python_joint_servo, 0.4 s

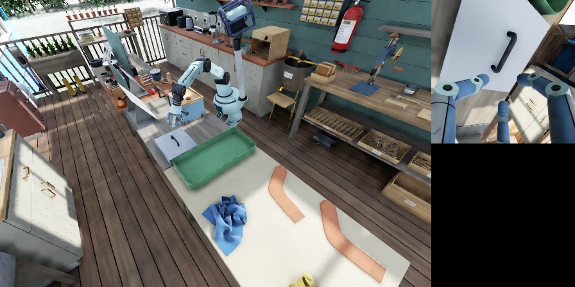R joints -27 37 55 -14 55 34, 649 290 185, 41 6 -91, 91 -6 41, 49, tips 0 -32 147, 28 16 147, -28 17 147. Torso joints 172. Base. Camera 1000 1305 984, -41 -58 -70, -79 61 -5
arm.servo_j([-0.472, 0.641, 0.963, -0.252, 0.964, 0.596])
arm.gripper.move(0.049)
arm.move_thumb(0.000, -0.032, 0.147)
arm.move_index(0.028, 0.016, 0.147)
arm.move_middle(-0.028, 0.017, 0.147)
torso.move(0.172)
base.move(0.000, 0.000, 0.000)

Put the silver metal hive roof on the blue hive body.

arm.servo_j([-0.496, 0.814, 0.697, -0.254, 1.045, 0.589])
arm.move_thumb(0.000, -0.033, 0.147)
